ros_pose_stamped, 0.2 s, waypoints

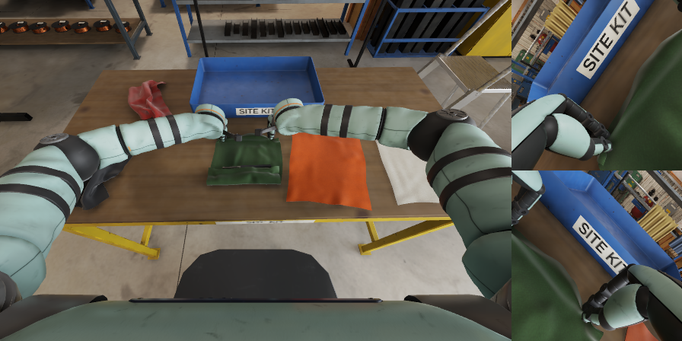R 557 -53 32, -1 7 -100, 100 9 0, 0, tips 13 34 105, 18 41 105, 4 40 105. L 565 118 13, 2 9 -100, -100 6 -1, 0, tips 13 -33 105, 18 -42 105, 4 -39 105. Base. Head 0 55. Camera 99 0 556, 52 0 -86, 0 -100 0
right_pose: {position: {x: 0.5571, y: -0.0529, z: 0.0321}, orientation: {x: -0.674, y: -0.738, z: -0.022, w: 0.027}}
right_gripper: {position: 0.0000}
right_thumb: {thumb_x: 0.0127, thumb_y: 0.0339, thumb_z: 0.1048}
right_index: {index_x: 0.0181, index_y: 0.0409, index_z: 0.1051}
right_middle: {middle_x: 0.0043, middle_y: 0.0397, middle_z: 0.1048}
left_pose: {position: {x: 0.5648, y: 0.1177, z: 0.0132}, orientation: {x: -0.686, y: 0.727, z: 0.026, w: 0.036}}
left_gripper: {position: 0.0000}
left_thumb: {thumb_x: 0.0129, thumb_y: -0.0329, thumb_z: 0.1050}
left_index: {index_x: 0.0184, index_y: -0.0418, index_z: 0.1054}
left_middle: {middle_x: 0.0038, middle_y: -0.0388, middle_z: 0.1051}
base: {forward: 0.0000, left: 0.0000, turn_left: 0.000}
head: {pan: 0.000, tilt: 0.959}

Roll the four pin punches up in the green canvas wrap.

right_pose: {position: {x: 0.5575, y: -0.0525, z: 0.0316}, orientation: {x: -0.676, y: -0.736, z: -0.021, w: 0.025}}
right_thumb: {thumb_x: 0.0169, thumb_y: 0.0647, thumb_z: 0.0881}
right_index: {index_x: 0.0152, index_y: 0.0211, index_z: 0.0946}
right_middle: {middle_x: 0.0043, middle_y: 0.0300, middle_z: 0.0991}
left_pose: {position: {x: 0.5619, y: 0.1177, z: 0.0096}, orientation: {x: -0.686, y: 0.727, z: 0.026, w: 0.034}}
left_gripper: {position: 0.0008}
left_thumb: {thumb_x: 0.0167, thumb_y: -0.0657, thumb_z: 0.0872}
left_index: {index_x: 0.0145, index_y: -0.0194, index_z: 0.0923}
left_middle: {middle_x: 0.0044, middle_y: -0.0295, middle_z: 0.0994}
base: {forward: 0.0000, left: 0.0002, turn_left: 0.000}
